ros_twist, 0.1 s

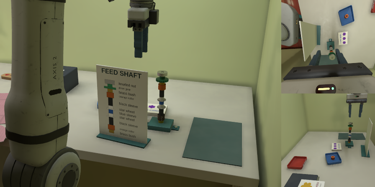R 479 59 241, -1 0 -100, 94 34 0, 50. Camera -267 -440 483, 77 51 -38, 56 -83 0

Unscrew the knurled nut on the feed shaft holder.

twist: {linear: {x: 0.060, y: -0.072, z: -0.034}, angular: {x: -0.04, y: 0.01, z: -1.84}}
gripper: {position: 0.050}
